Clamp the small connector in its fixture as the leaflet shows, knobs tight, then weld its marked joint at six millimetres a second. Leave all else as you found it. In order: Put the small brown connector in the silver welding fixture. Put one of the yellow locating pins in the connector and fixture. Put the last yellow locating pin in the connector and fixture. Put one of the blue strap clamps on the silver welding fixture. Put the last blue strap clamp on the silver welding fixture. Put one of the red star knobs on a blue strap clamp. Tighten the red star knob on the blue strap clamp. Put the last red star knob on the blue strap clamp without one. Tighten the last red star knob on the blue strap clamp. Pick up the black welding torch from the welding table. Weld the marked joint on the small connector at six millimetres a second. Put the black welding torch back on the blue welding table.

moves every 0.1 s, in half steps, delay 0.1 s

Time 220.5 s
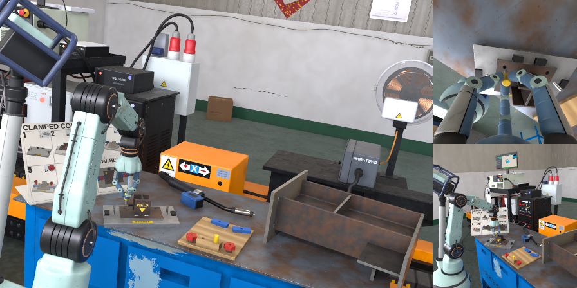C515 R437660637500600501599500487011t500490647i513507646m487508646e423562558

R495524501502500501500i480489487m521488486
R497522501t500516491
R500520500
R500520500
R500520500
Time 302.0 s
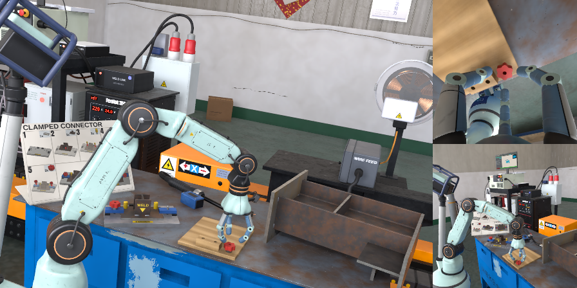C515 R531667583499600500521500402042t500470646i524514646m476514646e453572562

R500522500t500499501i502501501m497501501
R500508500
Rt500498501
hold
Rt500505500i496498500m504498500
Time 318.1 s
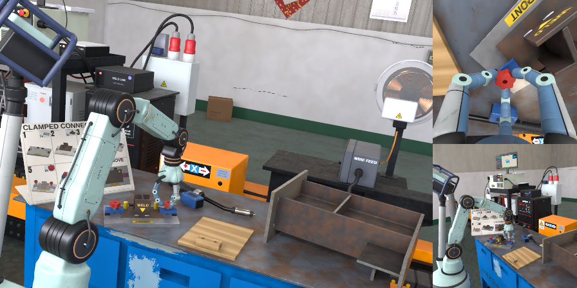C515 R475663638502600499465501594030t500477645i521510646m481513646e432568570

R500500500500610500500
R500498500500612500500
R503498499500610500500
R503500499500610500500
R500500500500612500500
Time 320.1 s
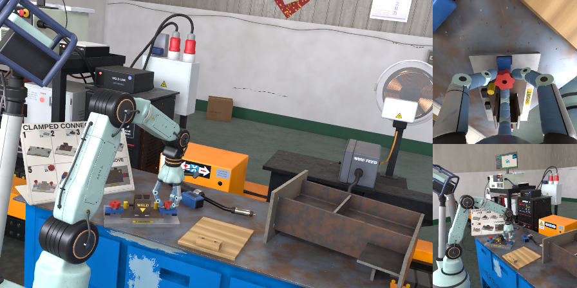C515 R475664638499600502467501406032t500476646i521511646m479512646e432567569

R502500501498488499500t500495500i504503500m496502500
R500500500498450499500t500492500i507505500m493504500
R500500500500410500500t500494501m493504500
R500500500500394500500i504503501m496502500
R500500500500392500500
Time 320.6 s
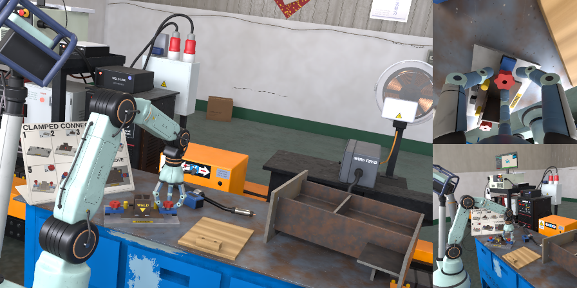C515 R476663638499600501523501403049t500468646i528516646m471517647e433568570

R500500500500388500500
R500500500500388500500
R500500500500390500500
R500500500500390500500
R500500500500390500500
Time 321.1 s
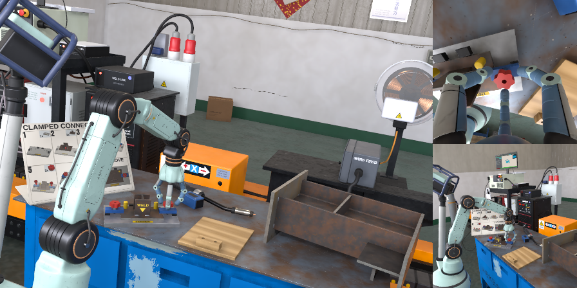C515 R476664638499600500596501471050t500468647i528517647m471516647e433568570

R500500500500392500500t500499500
R500500500500390500500
R499500502499390502500
R499500502499390502500
R500500500500390500500
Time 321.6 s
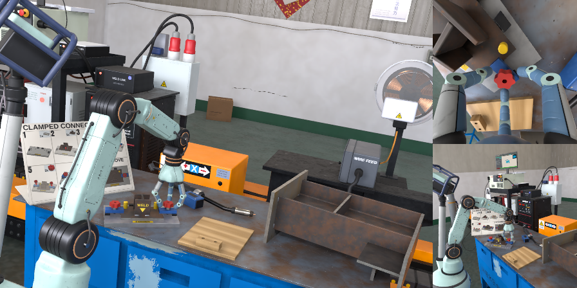C515 R475664638500600499574501568050t500467647i528517647m471516647e433568571

R500500500500390500500
R500500500500390500500
R500500500500392500500
R500500500500392500500
R500500500500390500500
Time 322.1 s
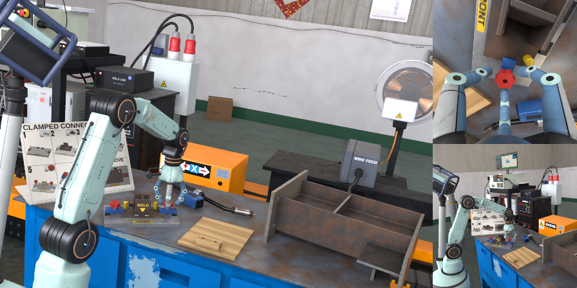C515 R476664638501600499470501595050t500467647i528517647m471516647e433568570

R500500500500390500500
R500500500500388500500
R498500499500392500500
R498500499500392500500
R500500500500390500500
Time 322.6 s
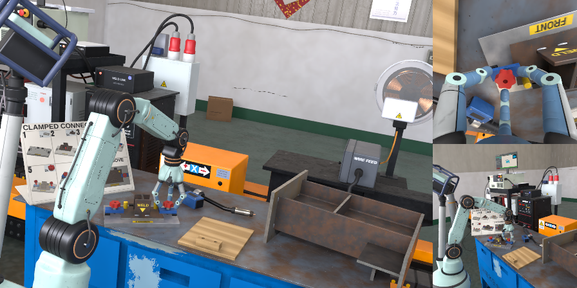C515 R475663638501600500405501532050t500467647i528517647m471516647e432567570

R500500500500388500500
R500500500500390500500
R501500498500390500500
R501500498500398500500
R500500500500436500500
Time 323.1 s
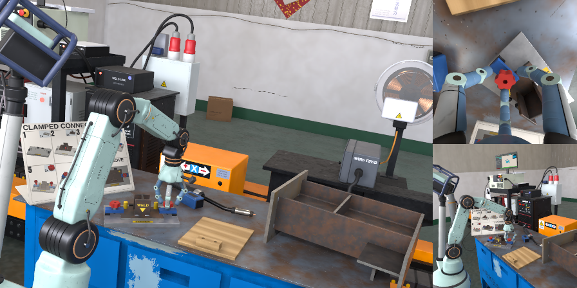C515 R475663638500600501427501432050t500467647i528517647m471516647e432567570

R500500500500478500500
hold
hold
R500502500500500500500t500506500i495497500m505497500
R500502500500498500500t500512500i489494500m510494500
Rt500512500i489494500m510494500
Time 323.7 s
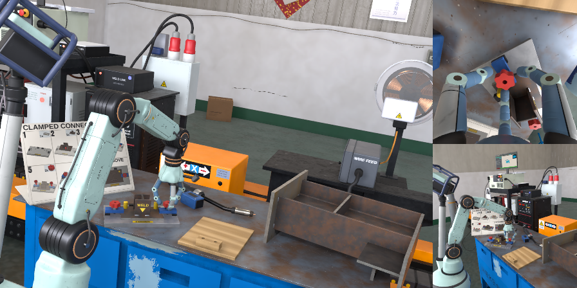C515 R475664638500600501431501428036t500474647i522513647m477513647e432567570

R500500500500510500500t500502499i497498499m503499499
R500500500500548500500t500504498i493496497m507496497
R500500500501588498500t500509496i488493494m512493494
R500500500501608498500t500511496i486492493m514491494
R501500503500612500500
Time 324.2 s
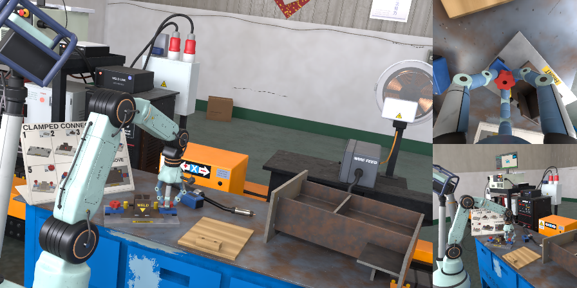C515 R475664638501600501403501475030t500477646i520511646m480513646e432567569

R501500503500612500500
R502498501500612500500i487494494m512491494
R502498501500610500500i486494494
R502500501500612500500
R502500501500612500500
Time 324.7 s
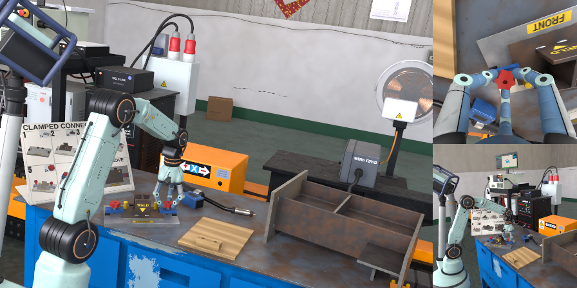C515 R475664638501600500431501572030t500477646i520511646m481513646e432568570

R502498501500610500500
R502498501500612500500
R502500501500612500500
R502500501500610500500
R502498501500610500500
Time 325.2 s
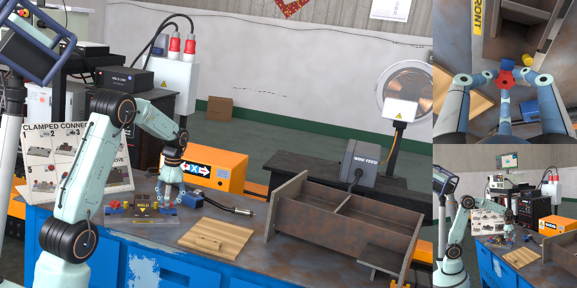C515 R475664638500600498528502596030t500477646i520511646m481513646e433568571

R502498501501610498500
R502500501501610498500
R502500501500612500500i485495494m511491495
R503498499500612500500
R501498498500610500500
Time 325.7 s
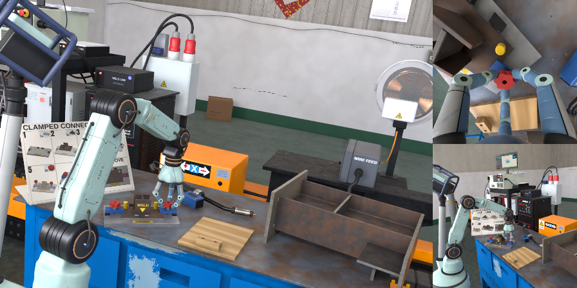C515 R475664638499600499597501525030t500477646i520511646m480512646e433568571

R501500498500612500500
R501500498500612500500
R501500498500610500500
R500500500501612498500
R500500500501610498500
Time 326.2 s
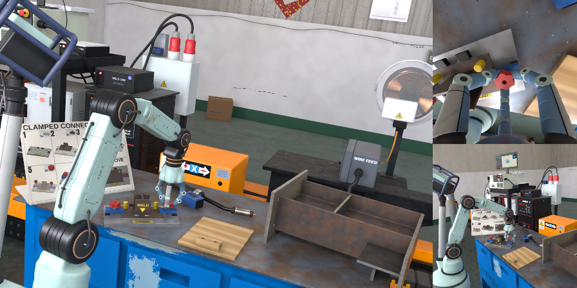C515 R475664638499600500562501421030t500477646i519511646m479512646e433568571

R500500500500610500500
R500500500500612500500
R500500500500610500500i488494494m513492493
R500500500500604500500t500507497i491496496m510494495
R500500500500562500500t500502499i497498499m503498499
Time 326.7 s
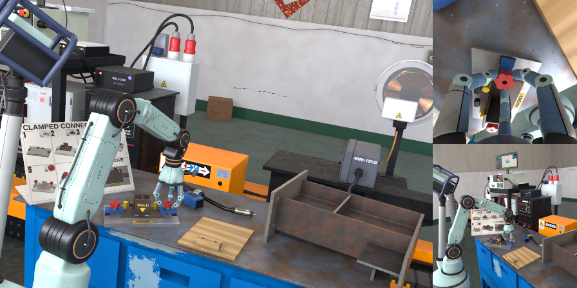C515 R476664638499600501475501403030t500477646i519511646m480512646e433568570

R500498500500518500500t500499500i501501500m499500500
R500500500500498500500t500497500i502502500m497501500
R500500500500488500500t500495500i504503500m495502500
R500500500500450500500t500490500i508505500m492504500
R500500500500412500500t500493500i507504500m494503500
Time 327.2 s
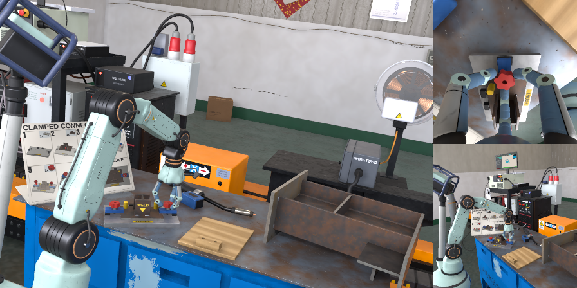C515 R475664638499600501492501400045t500469646i525515646m473515647e433568570

R500500500500394500500
R500500500500390500500m499501500
R500500500500390500500i501500500
R500500500500390500500
R500500500500390500500
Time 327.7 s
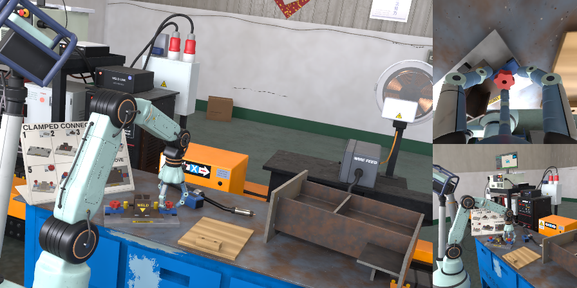C515 R475664638499600500582501442050t500467646i528517646m471517646e433568570

R500500500500390500500t500500501
R500500500500390500500
R499500502500390500500
R499500502500390500500
R500500500500390500500
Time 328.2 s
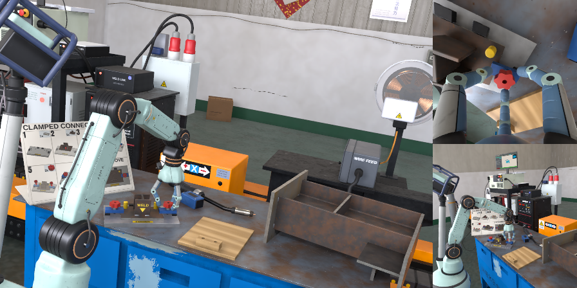C515 R475664638500600499591501541050t500467647i528516646m471517646e433568571

R500500500500390500500
R500500500500390500500
R500500500500390500500
R500500500500390500500
R500500500500392500500
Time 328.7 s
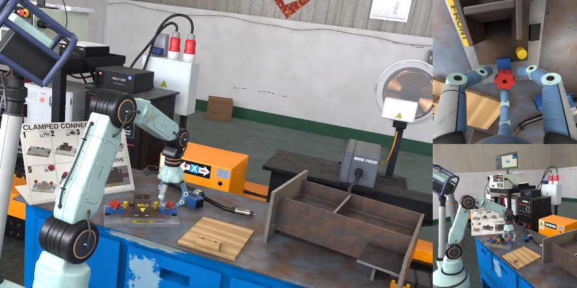C515 R475664638501600499521501598050t500467647i528516646m471517646e433568570

R500500500500390500500
R500500500500390500500
R500500500498388499500
R500500500498390499500
R500500500500390500500
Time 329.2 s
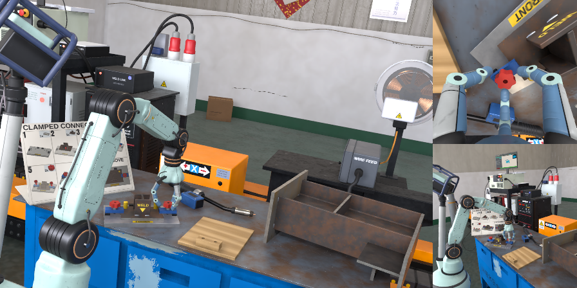C515 R475664638502600500426501568050t500467647i528516646m471517646e432568570

R500500500500390500500
R500500500500390500500
R500500500500390500500
R500500500500390500500
R500500500500390500500
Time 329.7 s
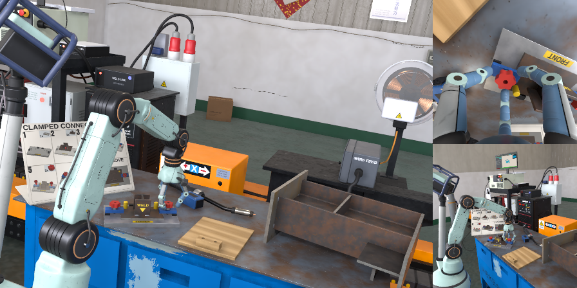C515 R475664638501600501408501461050t500467647i528516646m471517646e432567570

R500500500500396500500
R500500500500436500500
R500500500500478500500
hold
hold
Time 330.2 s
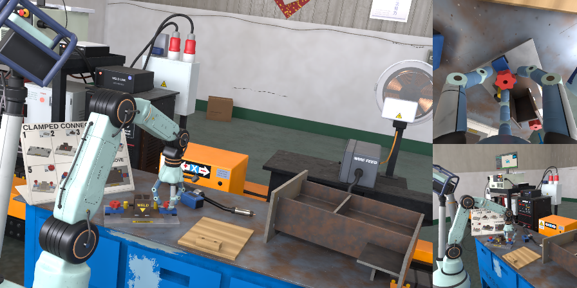C515 R475664638500600501430501429050t500467647i528516646m471517646e432568570

R501500498500500500500t500507500i495497500m505497500
R501500498500498500500t500513500i490494500m510494500
Ri490494500m510494500
R500498500500510500500t500506500i496498500m504497500
R500500500500548500500t500501499i498499500m500500499
R498500499500588500500t500506497i495497497m506496497
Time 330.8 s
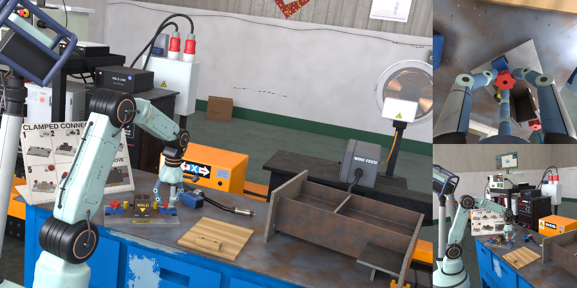C515 R476664638500600501421501439033t500477648i521512647m478513647e432567570

R498500499500608500500t500510496i489494495m511493495
R500500500500612500500t500514494i485493493m515491493
R500500500500610500500t500513495m514491494
R500498500500610500500
R499498502500612500500
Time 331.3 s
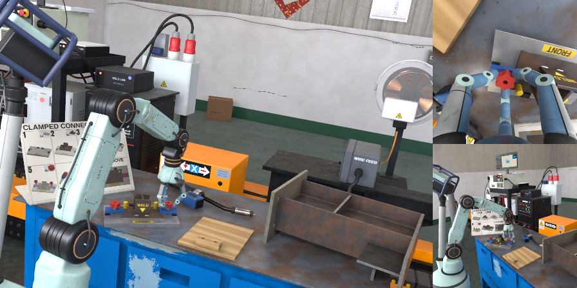C515 R476664638501600501404501528030t500478647i520512646m480513646e432567570

R499500502500610500500
R500500500500612500500
R500498500500612500500
R501498503500612500500
R501500503500612500500
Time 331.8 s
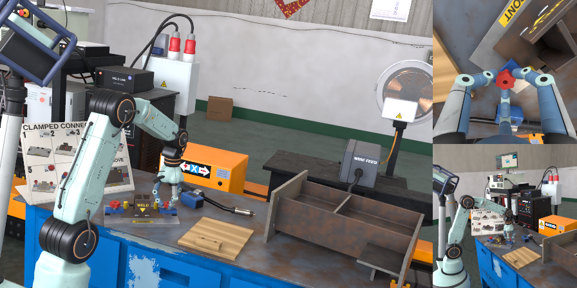C515 R475664638501600499486501599030t500478647i521511646m480512646e432568570

R502500501500610500500
R502498501500610500500m512490494
R502498501500612500500
R502500501500612500500
R502500501500610500500
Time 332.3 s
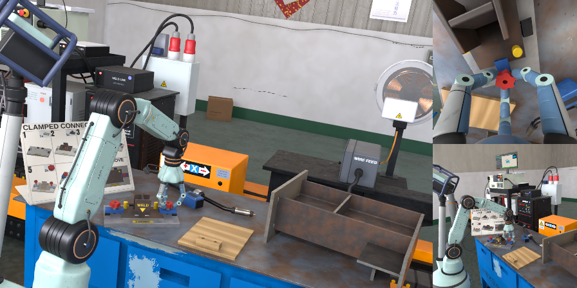C515 R475664638500600498572501569030t500478647i521511646m480512646e433568571

R503498499501612498500
R503498499501610498500
R503500499500610500500
R503500499500612500500
R503500499500612500500
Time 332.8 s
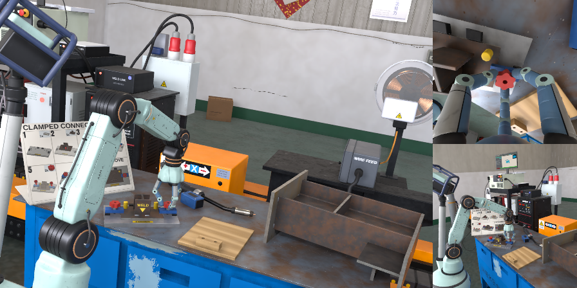C515 R475664638498600499596501472030t500478647i520511646m480512646e433568571

R503498499501610498500
R501498498501612498500
R501500498500612500500
R501500498500610500500
R501500498500612500500
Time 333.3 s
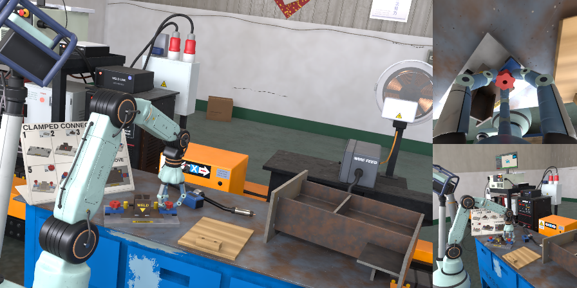C515 R475664638499600501515501401030t500478647i520511646m479511646e433568570

R501500498500604500500t500509497i490495496m510493496
R501500498500562500500t500503499i496498499m503498499
Rt500499500i501501500m499501500
R500500500500500500500t500497500i503502500m497502500
R500500500500488500500t500495500i504503500m496502500
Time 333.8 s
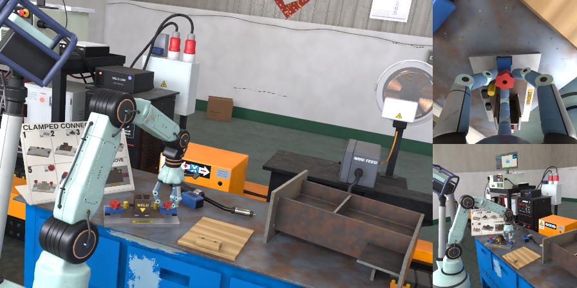C515 R475664638499600502467501406034t500476647i521512646m477512647e433567570

R500500500500450500500t500489499i509505500m492505500
R500500500500410500500t500492499i506504500m494504500
R500500500500394500500m497502500
R500500500500390500500
R500500500500390500500
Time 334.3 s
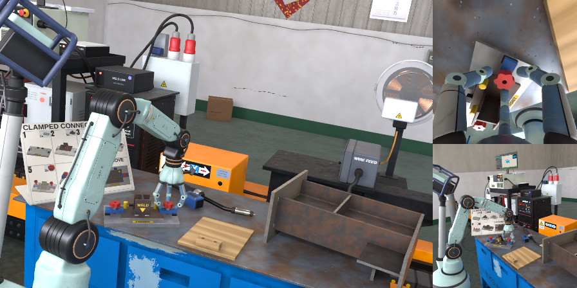C515 R475664638499600501543501410050t500467646i528517646m471516647e433568570

R500500500500390500500
R500500500500390500500
R500500500500390500500
R500500500500390500500
R500500500500390500500
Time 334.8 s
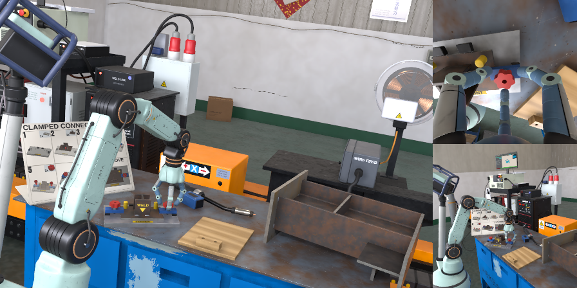C515 R475664638499600499598501481050t500467646i528517646m471516647e433568571

R500500500500392500500
R500500500500390500500
R500500500500390500500
R499500502500390500500
R499500502500390500500
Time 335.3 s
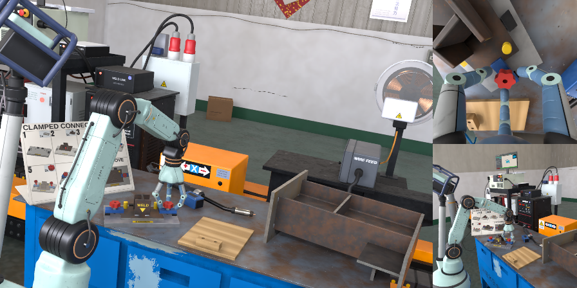C515 R475664638500600499559501581050t500467646i528517646m471516647e433568571

R500500500500388500500
R500500500500390500500
R500500500500390500500
R500500500500392500500
R500500500500392500500
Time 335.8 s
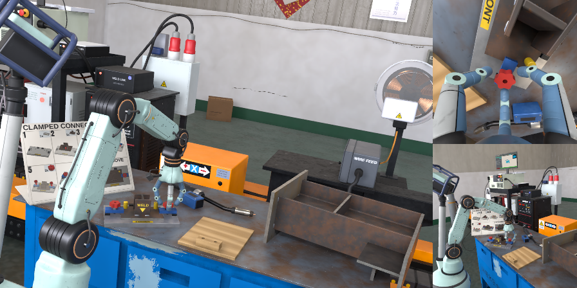C515 R475664638501600500459501591050t500467646i528517646m471516647e432568570

R500500500500392500500
R500500500498390499500
R500500500498390499500
R500500500500390500500
R501500498500390500500
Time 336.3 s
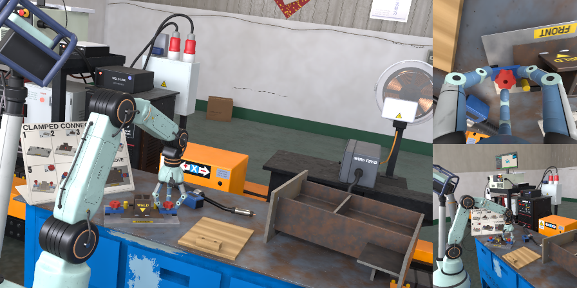C515 R475664638501600500402501522050t500467646i528517646m471516647e432568570

R500500500500390500500
R500500500500390500500
R500500500500398500500
R500500500500436500500
hold
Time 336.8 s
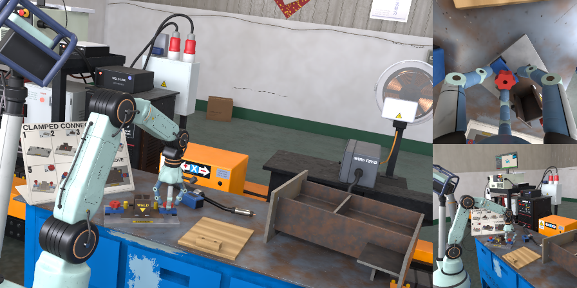C515 R475664638500600501427501432050t500467646i528517646m471516647e432568570

hold
hold
R500500500500514500500t500504500i496497500m505497500
R500500500500526500500
R500500500500520500500t500504500m505497500
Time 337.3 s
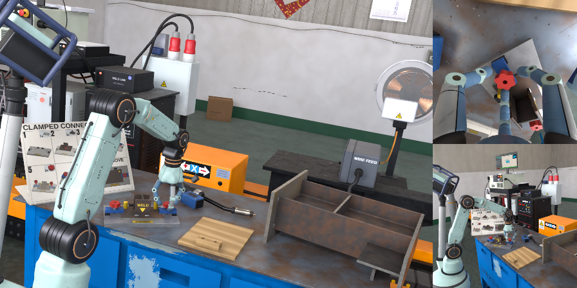C515 R475664638500600501423501436044t500469646i526515646m474514647e432568570

R500500500500508500500t500504500i496498500m505497499
Rt500504500i496498500m505497500
R500500500500510500500t500504500i496498500m505498500
R500500500500550500500t500504500i496498500m500501500
R500500500500592500500t500504500i496498500m499500499
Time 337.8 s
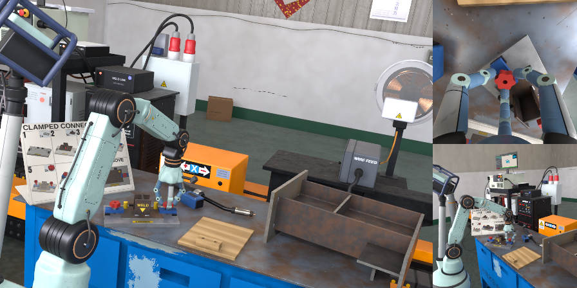C515 R475664638501600501412501452034t500475646i522512647m479514647e432567570

R500500500500610500500t500504500i500501500
R500500500500614500500t500499500i499500499m501499499
R499500502500616500500t500508496i488494494m513493495
R499500502500616500500t500517492i476487487m523487488
R500500500500618500500t500523488i470483481m529483482
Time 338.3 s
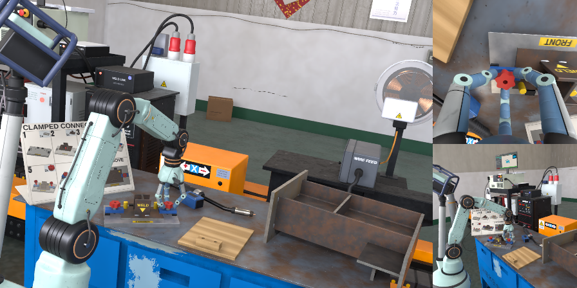C515 R475664638501600500416501554030t500478646i521511646m481512646e432568570

R500500500500616500500t500522489m526483483
R500500500500616500500i471485482
R500498500500614500500
R500498500500614500500
R500500500500616500500
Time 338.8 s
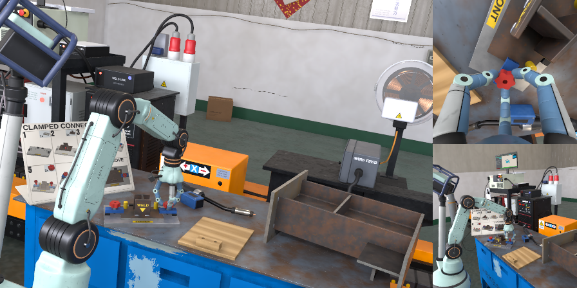C515 R475664638501600499497501600028t500478646i520510646m481512645e433568571

R500500500500618500500
R502498501500610500500
R502498501500568500500
R500500500500524500500
hold
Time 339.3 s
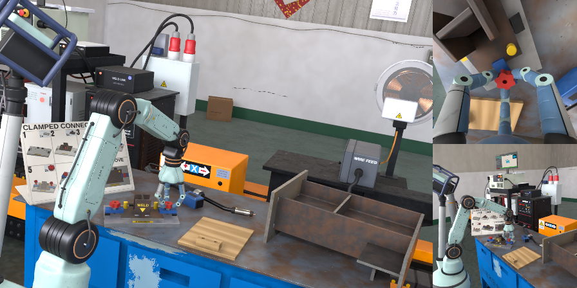C515 R475664638500600498574501568028t500478646i520510646m481512645e433568571

Rt500516493i477490488m519486489
R502498501500504500500t500515493i479491489m518487490
R502498501500530500500
R500500500500556500500
R500500500500566500500t500518492i476489487m521486488
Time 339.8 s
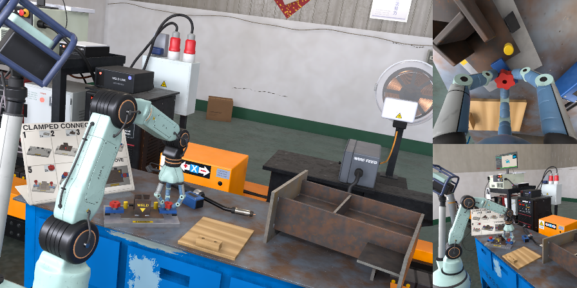C515 R475664638499600498583501555029t500477646i520510646m481511646e433568571

R500500500500568500500t500515494i479490490m518488490
R500500500501570498500
R500498500501564498500t500515493
R500500500500538500500
R500500500500514500500
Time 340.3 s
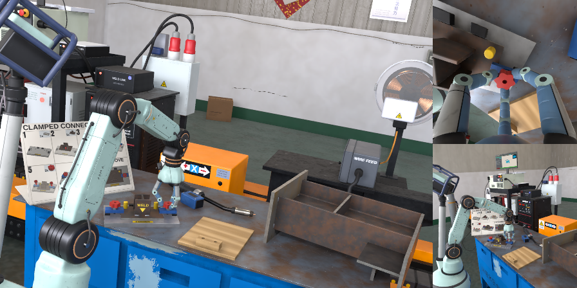C515 R475664638499600499600501499029t500477646i520510646m481511646e433568571

Rt500518492i476489487m521485488
Rt500520490i473488484m523484485
R500500500500504500500t500522489i471486482m526482483
R500500500500530500500
R500498500500556500500
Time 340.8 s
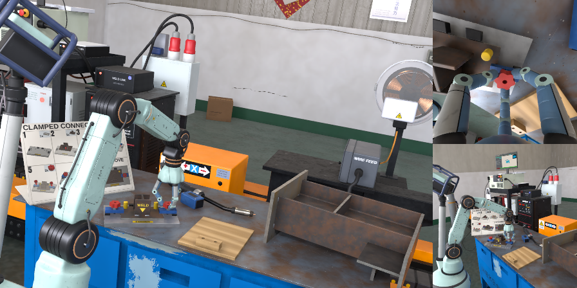C515 R475664638499600499599501487028t500478646i520510646m481511646e433568571

R500498500500568500500
R502500501500570500500
R502500501500570500500
R502498501500566500500i469489482m523480483
R502498501500542500500
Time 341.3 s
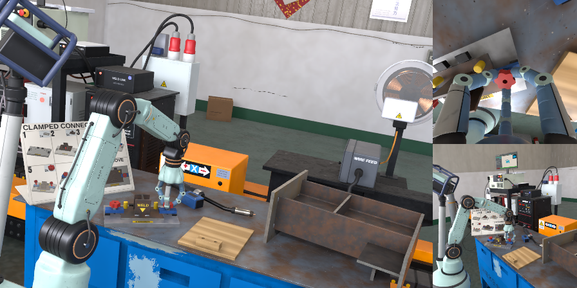C515 R475664638499600500570501429029t500478646i522507646m484514645e433568570

Ri467492482m521477483
hold
R502498501500502500500i467493482m520476483
R502498501500508500500
R502498501500532500500t501522489i466494482m519475483
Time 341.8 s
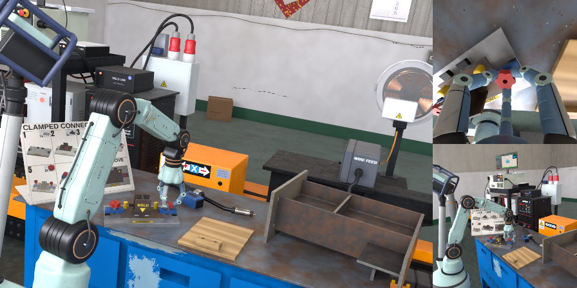C515 R475664638499600500567501426029t500478646i522507646m484514645e433568570

R502498501500552500500
R502498501500540500500t501522489m519474483
Rt501522489i466495482m519472483
Rt501522489i468498483m520471482
Rt501522489m520470481
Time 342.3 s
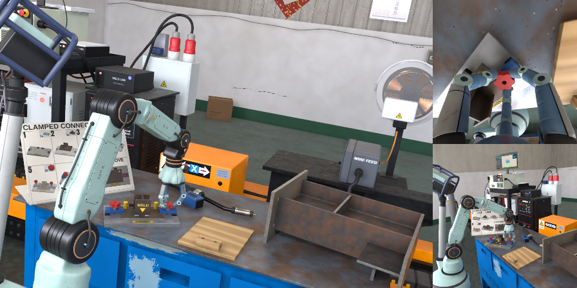C515 R476664638499600501547501412029t500477646i520505646m482516646e433568570

Rt501517492i475495487m519477486
Rt500506498i491499497m506492497
Rt500499500i501501500m499500500
R498500499t500497500i502502500m497501500
Rt500495500i503503500m495502500
Rt500490500i508509500m490501500
Rt500492500i509510500
Rt500495500i505508500m494499500
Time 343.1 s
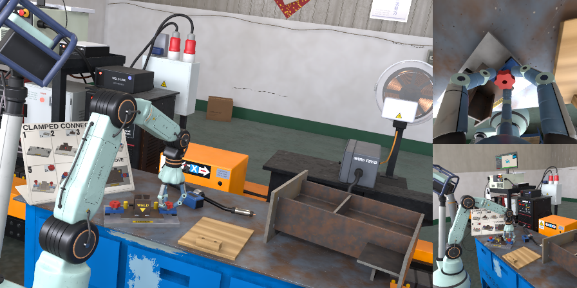C515 R475664638499600500547501412043t500469646i526510646m476518646e433568570

Ri501504500
hold
hold
R500500500500488500500
R500500500500476500500t500504500i496499500m503498500
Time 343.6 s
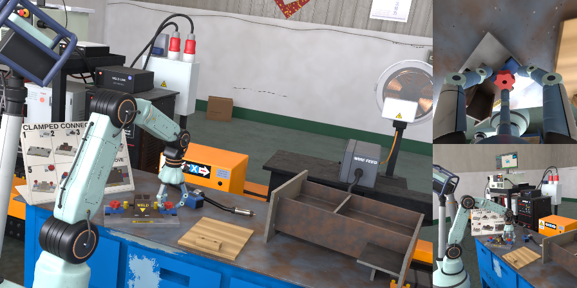C515 R475664638499600500550501413051t500467646i529516646m472517646e433568570

R500500500500480500500
Rt500504500i497498500
Rt500504500i497498500m503498500
R500500500500502500500t500504501i497498501m503498501
Rt500504501i497498501m503498501
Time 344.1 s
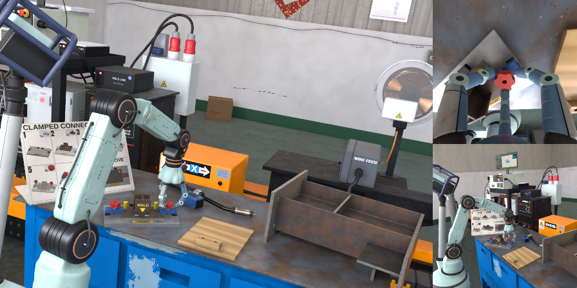C515 R475664638499600500557501418039t500473647i524514647m476514647e433568570

R500500500500504500500t500504500i496498500m504498500
R500500500500522500500t500506500i495497500m505497500
R500500500500540500500t500501500i495497500m505497500
R500500500500548500500t500501500i499500500m501499500
R502500501500546500500t500510495i489494494m511493494
